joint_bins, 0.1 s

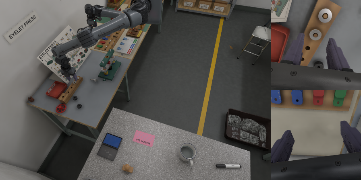R joints 18 -7 -7 91 -13 -111 21, 517 -138 936, 0 0 -100, 0 100 0, 94. L joints 86 40 -124 61 -56 14 -153, 563 420 890, 0 -1 -100, -100 -2 0, 46. Torso joints 513. Base. Camera -63 1172 1919, 9 -55 -83, -99 -12 -4

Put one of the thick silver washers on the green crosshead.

128 128 128 128 128 128 128 255 128 127 128 127 128 128 128 125 128 128 128 128
